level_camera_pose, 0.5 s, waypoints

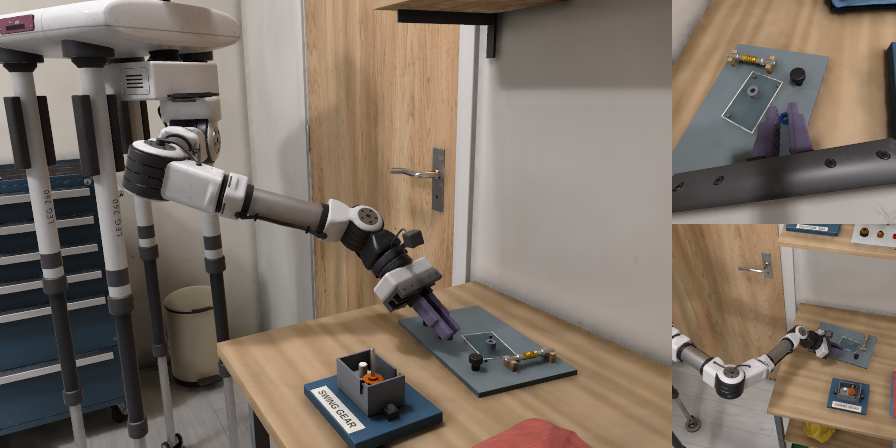R 168 381 785, 58 61 -53, -67 0 -74, 11. Base. Camera 428, -1 25 97, 100 3 0
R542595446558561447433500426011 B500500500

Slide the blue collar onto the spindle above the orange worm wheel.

R515577414548561437421499438006
